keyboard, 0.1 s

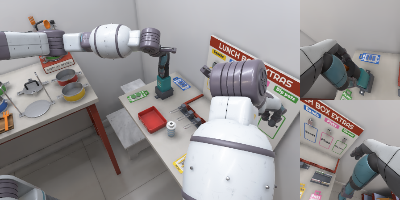R 246 475 357, 0 100 0, 92 0 38, 119, tips 21 -14 152, 30 130 154, 6 130 155. L 25 625 858, 1 100 -2, -26 -1 -97, 48, tips 22 -24 153, 30 -93 155, 5 -92 154. Base. Camera 1576, -5 70 71, 100 7 0

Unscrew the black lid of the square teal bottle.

L> q9 x15
